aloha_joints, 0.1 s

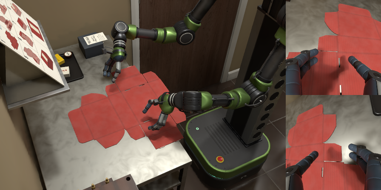R joints 14 24 83 67 -88 75, 706 -207 921, 54 33 -78, 6 -93 -35, 73, tips 0 -45 146, 12 44 147, -12 46 147. L joints -1 10 104 50 -79 79, 649 112 916, 63 -16 -76, -8 -99 14, 72, tips 0 45 146, 12 -44 147, -12 -45 147. Torso joints 593. Base. Camera 1041 884 2013, -29 -61 -74, -90 43 0
[-0.010, 0.176, 1.815, 0.873, -1.370, 1.384, 0.57, 0.000, 0.045, 0.146, 0.012, -0.044, 0.147, -0.012, -0.045, 0.147, 0.244, 0.413, 1.457, 1.165, -1.532, 1.311, 0.57, 0.000, -0.045, 0.146, 0.012, 0.044, 0.147, -0.012, 0.046, 0.147, 0.593, 0.000, 0.000, 0.000]

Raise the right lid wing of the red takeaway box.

[-0.202, 0.022, 1.972, 0.638, -1.152, 1.477, 0.57, 0.000, 0.045, 0.146, 0.012, -0.044, 0.147, -0.012, -0.044, 0.147, 0.257, 0.479, 1.310, 1.288, -1.432, 1.358, 0.57, 0.000, -0.045, 0.146, 0.012, 0.044, 0.147, -0.012, 0.045, 0.147, 0.593, 0.000, 0.000, 0.001]
